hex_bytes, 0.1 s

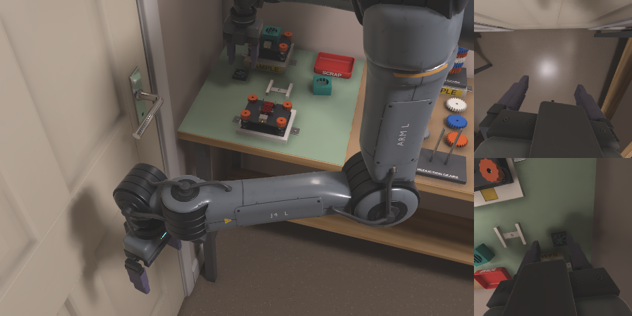R 16 779 1113, 0 100 0, -96 0 29, 54. L -146 782 475, 0 100 0, 47 0 88, 94. Base. Camera 852, 0 72 69, 100 0 0

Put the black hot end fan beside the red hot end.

7A782E84E8008008006E1800800800800800800000800800800
